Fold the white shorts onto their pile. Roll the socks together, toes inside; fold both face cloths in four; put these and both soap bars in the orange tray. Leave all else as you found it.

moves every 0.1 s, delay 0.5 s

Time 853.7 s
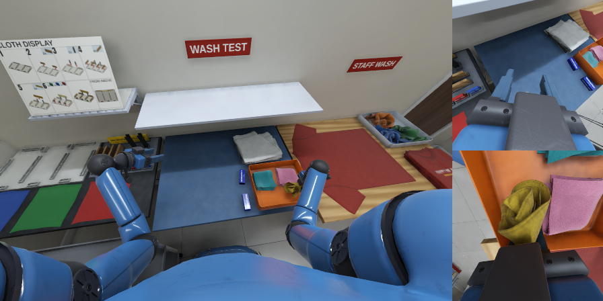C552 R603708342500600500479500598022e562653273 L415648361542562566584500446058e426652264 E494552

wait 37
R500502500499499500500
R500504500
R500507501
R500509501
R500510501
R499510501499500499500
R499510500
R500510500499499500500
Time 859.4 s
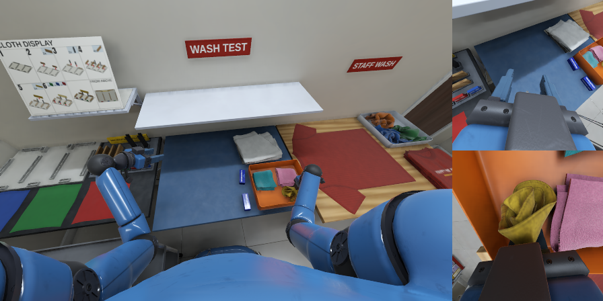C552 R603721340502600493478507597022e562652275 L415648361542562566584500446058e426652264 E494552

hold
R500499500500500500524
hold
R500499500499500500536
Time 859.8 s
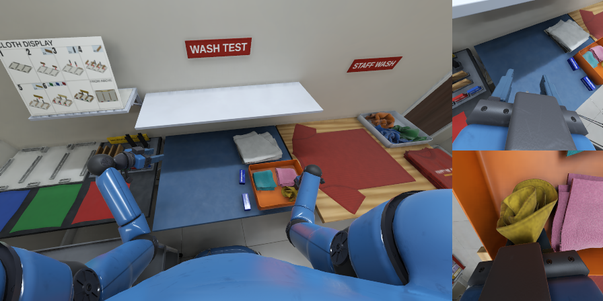C552 R603721339501600493478507597030e562652275 L415648361542562566584500446058e426652264 E494552

hold
hold
R500499499
hold
hold
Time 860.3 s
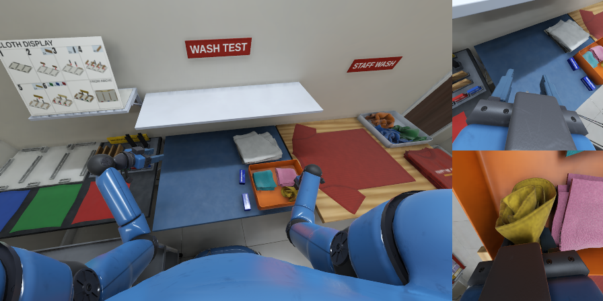C552 R603721339501600493478507597050e562652275 L415648361542562566584500446058e426652264 E494552

hold
hold
hold
hold
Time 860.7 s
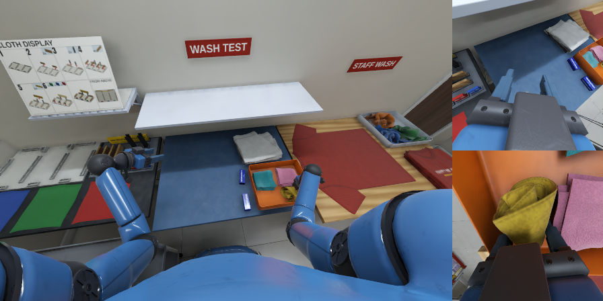C552 R603721339501600492478508597066e562652275 L415648361542562566584500446058e426652264 E494552

hold
R501496500
R501492500
R500487501501500500500
R500483501
R500481500502500500500
R500481500502501500500
R500482501502501500500
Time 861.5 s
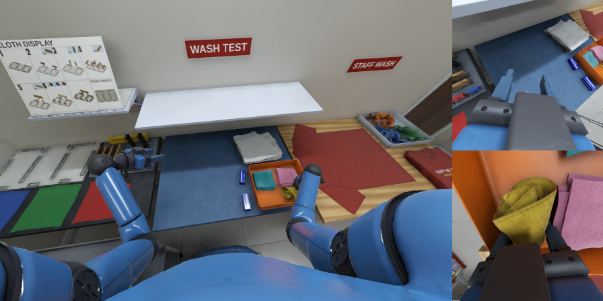C552 R603720339501600492478508597066e562652275 L415648361542562566584500446058e426652264 E494552

R499482501502501500500
R498482500502501501500
R498483500502500501500
R499487499502500501500
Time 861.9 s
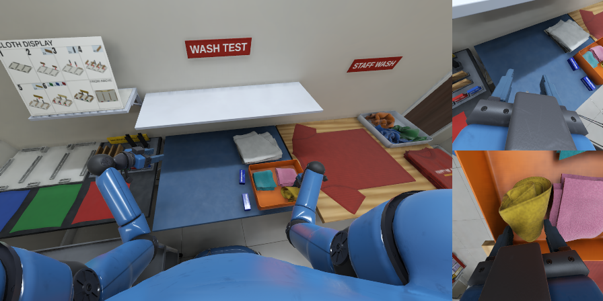C552 R603713339502600494478506597066e562652274 L415648361542562566584500446058e426652264 E494552

R499491499
R499495500
hold
hold
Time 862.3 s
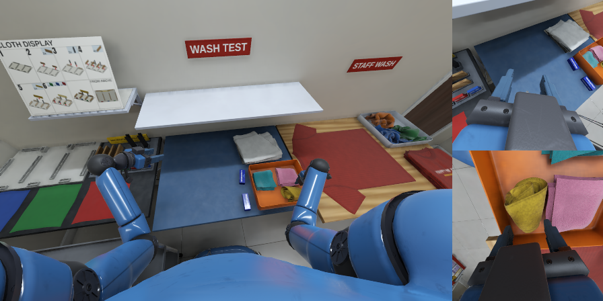C552 R603705340501600497480503598066e561653273 L415648361542562566584500446058e426652264 E494552

hold
hold
hold
hold
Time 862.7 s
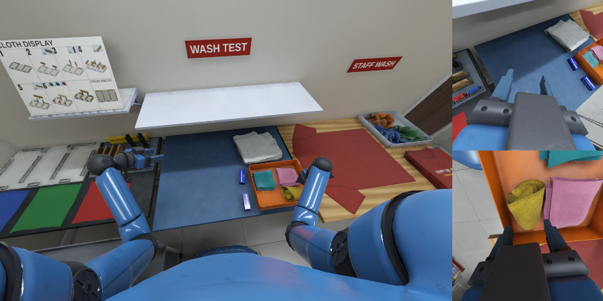C552 R602701340500600499480501598066e561653272 L415648361542562566584500446058e426652264 E494552

hold
R497498499501504500500
R493496498501508500497
R488494497501510500500
R484492497502513501500
R481492496502516501500
R480492496501517501500
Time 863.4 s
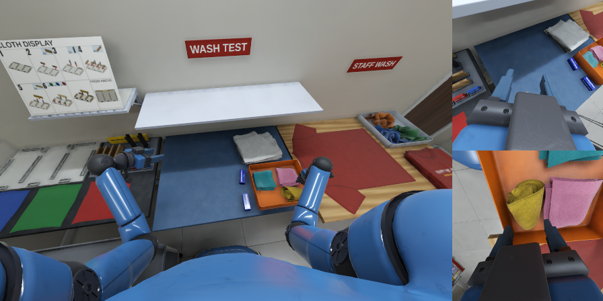C552 R602701340500600499481501598066e561653272 L415648361542562566584500446058e426652264 E494552

R478493496501517501500
R478494496502517501500
R477496496502517501497
R476498496501517501500
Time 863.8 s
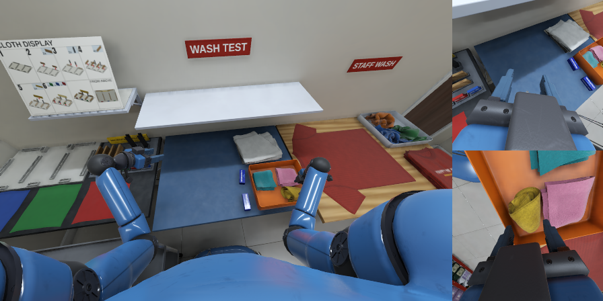C552 R596698338500600502499498600063e559654269 L415648361542562566584500446058e426652264 E494552

R475499496500517501500
R475500496500517501495
R474500495500517501500
R473500495500517501500
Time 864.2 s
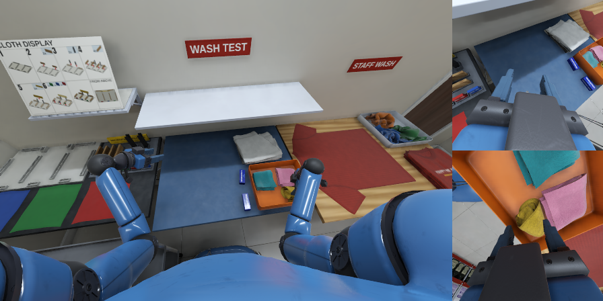C552 R586695337500600505526496597063e555655264 L415648361542562566584500446058e426652264 E494552

R472500495500517501500
R471500494499517502497
R470500494499517502500
R470500495500517501500
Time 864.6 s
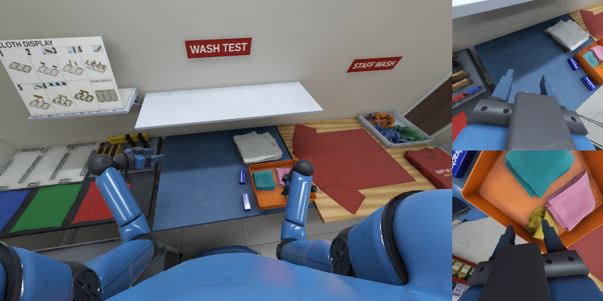C552 R575695335500600505550495586058e551656259 L415648361542562566584500446058e426652264 E494552

R470500495500517501500
R469500495499517501500
R469500495499518502500
R469501495499518502497
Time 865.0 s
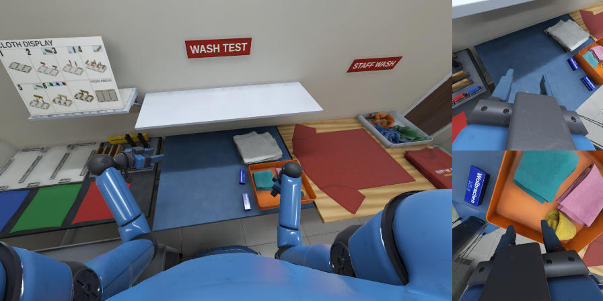C552 R562695333500600505571497570055e549657255 L415648361542562566584500446058e426652264 E494552

R469505495499517501500
R469510494499516500500
R470514495498515501500
R472516496498514501500
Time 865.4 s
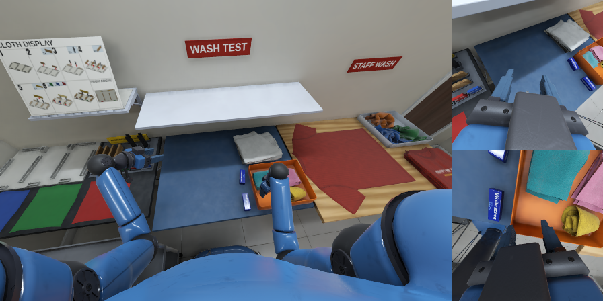C552 R548695331501600504587498549055e548657251 L415648361542562566584500446058e426652264 E494552

R478513497499511501500
R484510497499508501500
R491505499500505501500
hold
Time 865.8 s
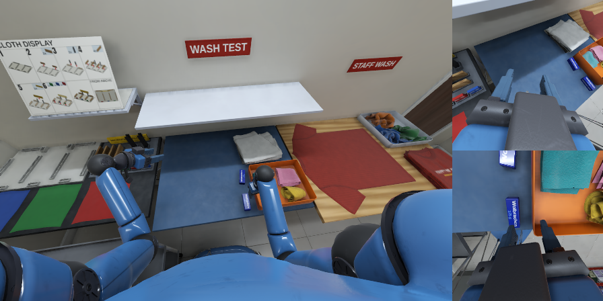C552 R534698328501600502597499525052e548657250 L415648361542562566584500446058e426652264 E494552

R500500499500500500500
hold
R501500500
R501504500
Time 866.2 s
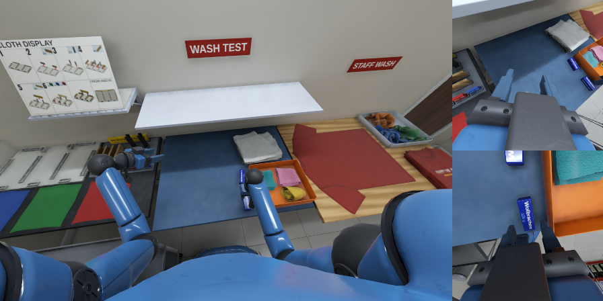C552 R526703327500600500599500510052e548657251 L415648361542562566584500446058e426652264 E494552

R501509500500500500497
R501514500
R501519499
R500521500
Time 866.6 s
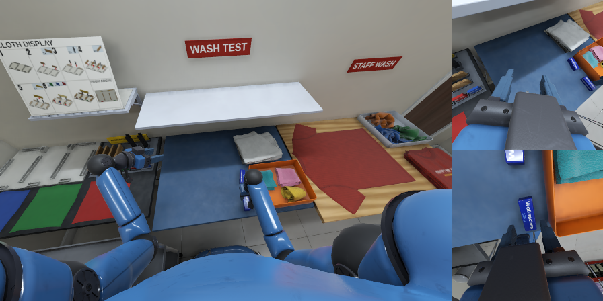C552 R525704327500600500600500509052e548657251 L415648361542562566584500446058e426652264 E494552

R500521500500500500500
R500521500
R500520500
R500516500
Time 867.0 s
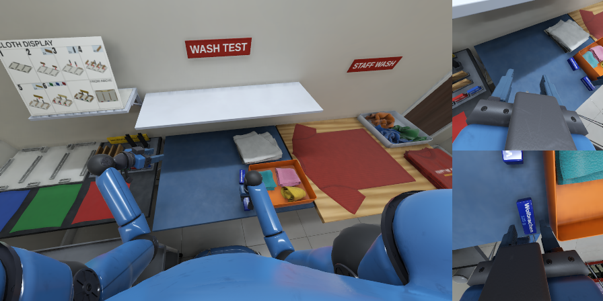C552 R526709327500600500600500509049e548657251 L415648361542562566584500446058e426652264 E494552

R500510500
R500505499
hold
hold
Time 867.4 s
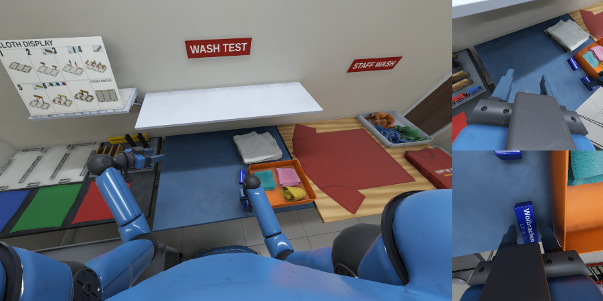C552 R526718327500600500600500509049e548657250 L415648361542562566584500446058e426652264 E494552

hold
R501499500500500500497
hold
R500500500
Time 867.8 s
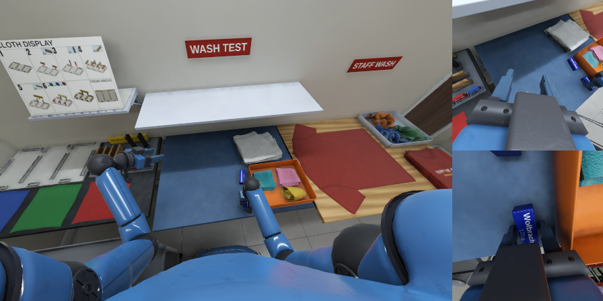C552 R526722327500600500600500509049e548657251 L415648361542562566584500446058e426652264 E494552

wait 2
R500500500500500500497
hold
R500499500500500500497
hold
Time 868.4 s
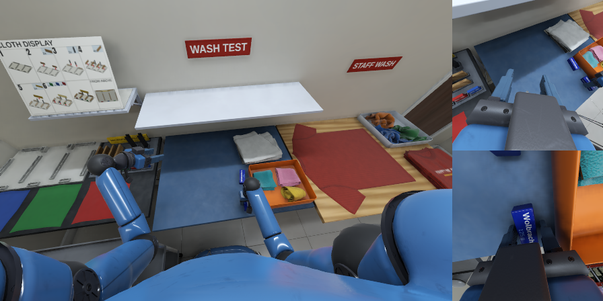C552 R526722327500600500600500509049e548657250 L415648361542562566584500446058e426652264 E494552

R500500500500500500497
hold
R500500500500500500497
hold
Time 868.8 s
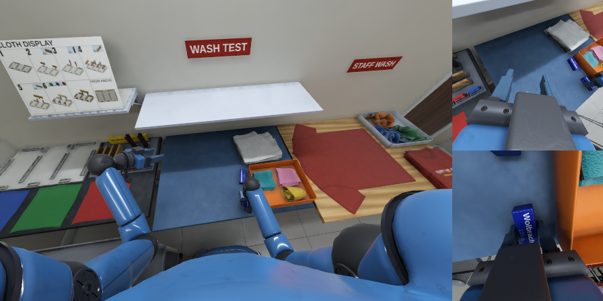C552 R526723327500600500600500509043e548657251 L415648361542562566584500446058e426652264 E494552

R500500500500500500497
hold
hold
hold
hold
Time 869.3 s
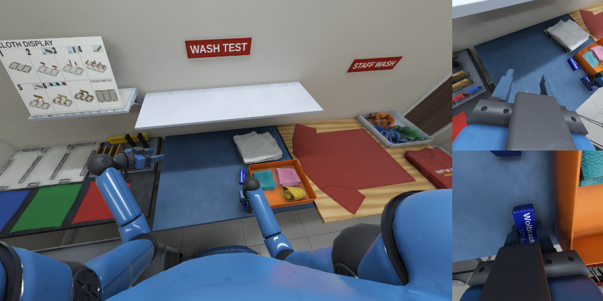C552 R526722327500600500600500509036e548657251 L415648361542562566584500446058e426652264 E494552

R500494500
R500487500
R499480500
R499476500
R501471500499499501500
R502468501
R504469502500499500500
R508472503
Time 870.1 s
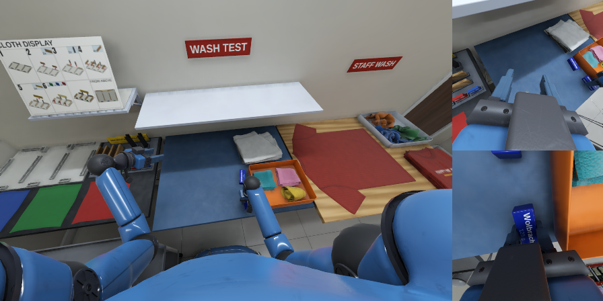C552 R526719327500600500600500509036e548657250 L415648361542562566584500446058e426652264 E494552

R512481504
R517489504
R524493504500499500500
R530495505
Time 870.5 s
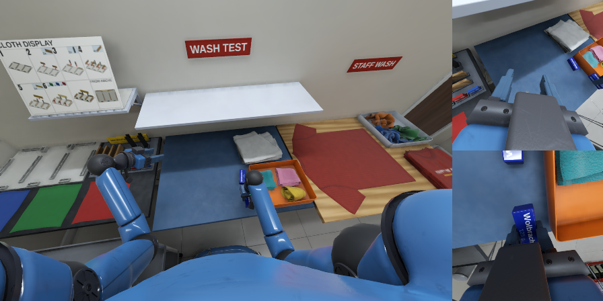C552 R526706327499600500600501510036e548657251 L415648361542562566584500446058e426652264 E494552

R533497505500499499500
R533498504
R533499504
R533501504
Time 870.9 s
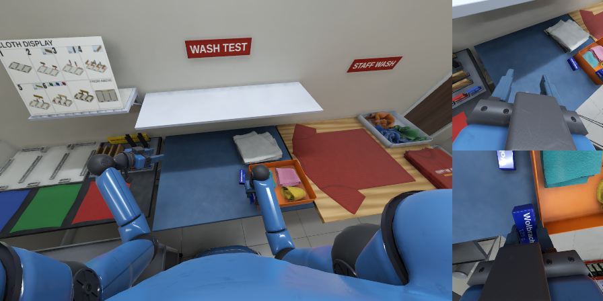C552 R533698329499600500599501511036e548657252 L415648361542562566584500446058e426652264 E494552

R532503504
R531504503500499500500
R525505502
R519508502
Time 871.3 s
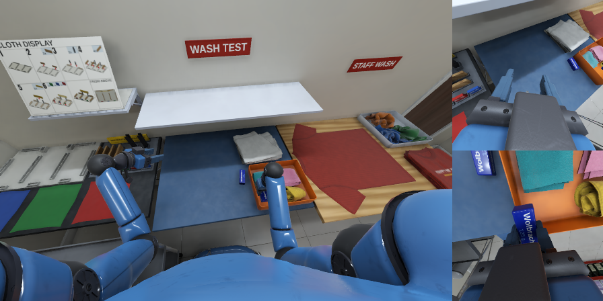C552 R547697331499600499599501512036e548657253 L415648361542562566584500446058e426652264 E494552

R514515501
R509520501
R505520500
R502516500
